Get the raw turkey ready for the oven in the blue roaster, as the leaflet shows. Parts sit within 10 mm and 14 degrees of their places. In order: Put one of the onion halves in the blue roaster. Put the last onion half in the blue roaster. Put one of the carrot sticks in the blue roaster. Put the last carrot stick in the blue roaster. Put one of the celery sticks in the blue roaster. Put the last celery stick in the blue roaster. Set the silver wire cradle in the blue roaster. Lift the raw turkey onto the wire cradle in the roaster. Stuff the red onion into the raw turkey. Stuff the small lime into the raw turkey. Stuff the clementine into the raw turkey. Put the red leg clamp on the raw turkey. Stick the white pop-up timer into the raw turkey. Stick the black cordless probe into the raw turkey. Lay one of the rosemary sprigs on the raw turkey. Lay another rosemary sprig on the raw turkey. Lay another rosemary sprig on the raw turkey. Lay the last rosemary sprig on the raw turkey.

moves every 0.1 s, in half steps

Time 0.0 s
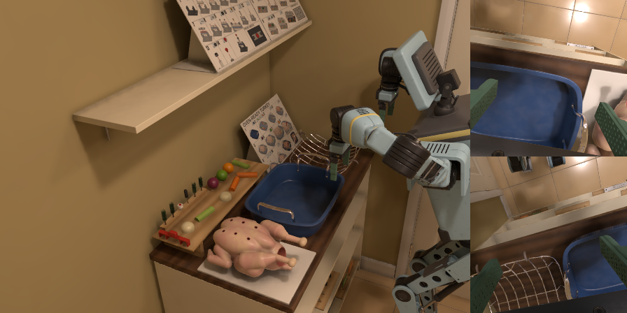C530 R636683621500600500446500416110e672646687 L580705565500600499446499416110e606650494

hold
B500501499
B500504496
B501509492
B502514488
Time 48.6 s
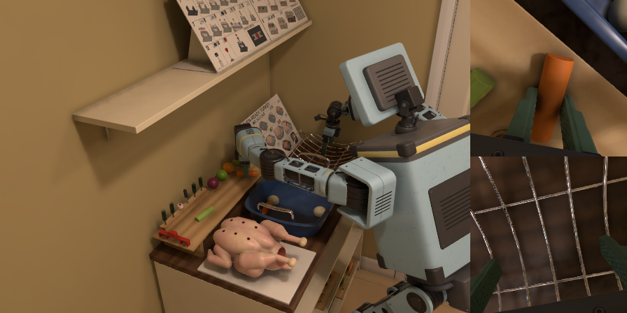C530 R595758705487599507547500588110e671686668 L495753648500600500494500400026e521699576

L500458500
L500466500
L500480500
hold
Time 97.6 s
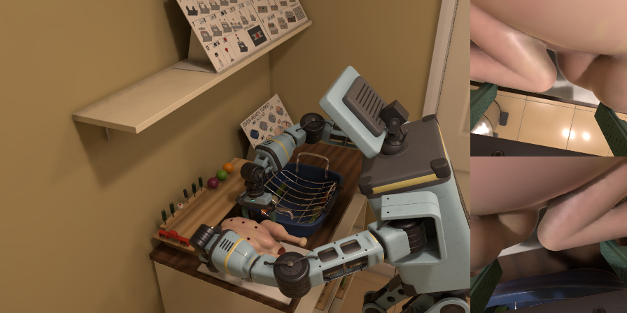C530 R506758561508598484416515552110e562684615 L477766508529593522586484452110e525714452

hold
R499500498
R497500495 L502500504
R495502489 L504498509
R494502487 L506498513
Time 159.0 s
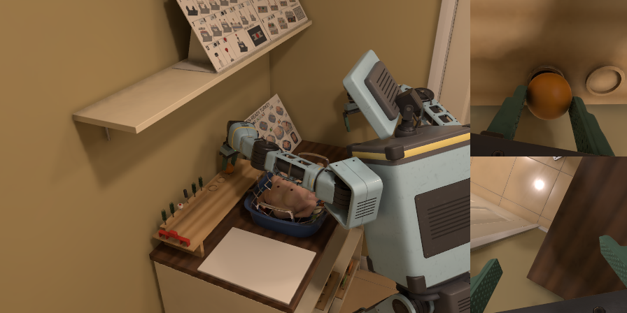C530 R631723689519596479403515484110e679678650 L474749659476596513432493427048e514691579

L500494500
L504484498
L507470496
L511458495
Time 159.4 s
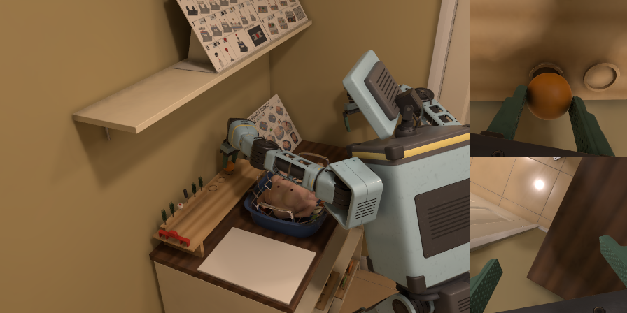C530 R631723689519596479403515484110e679678650 L475745658476596513432493427048e513689578

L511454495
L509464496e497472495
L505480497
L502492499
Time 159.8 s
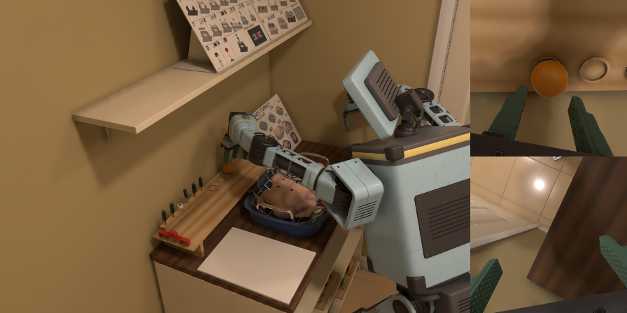C530 R631723689519596479403515484110e680679650 L477738657476596513432493427046e512684576

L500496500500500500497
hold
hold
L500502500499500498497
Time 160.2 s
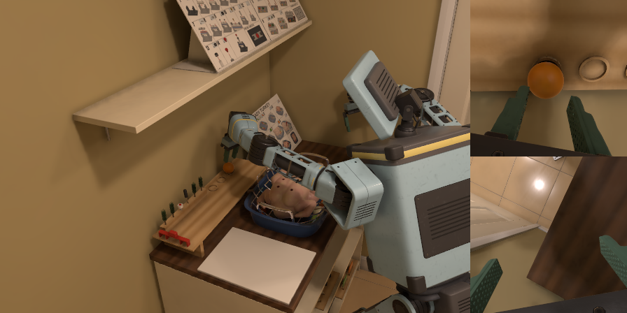C530 R631723689519596479403515484110e680678650 L477738657476596513432493427044e512684576

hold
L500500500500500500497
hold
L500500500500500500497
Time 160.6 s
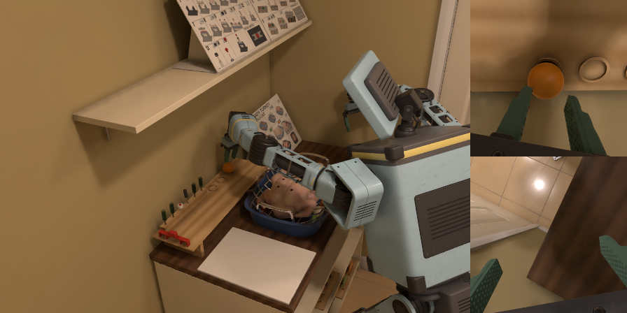C530 R631723689519596479403515484110e680678650 L477738657476596513432493427035e512684576

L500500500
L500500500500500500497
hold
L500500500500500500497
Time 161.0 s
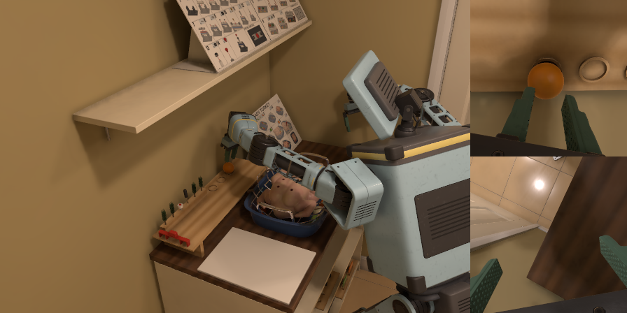C530 R631723689519596479403515484110e680678650 L477738657476596513432493427029e512684576

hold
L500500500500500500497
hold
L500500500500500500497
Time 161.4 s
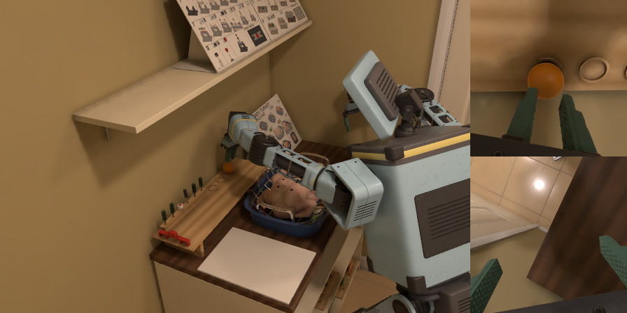C530 R631723689519596479403515484110e680678650 L477738657476596513432493427023e512684576

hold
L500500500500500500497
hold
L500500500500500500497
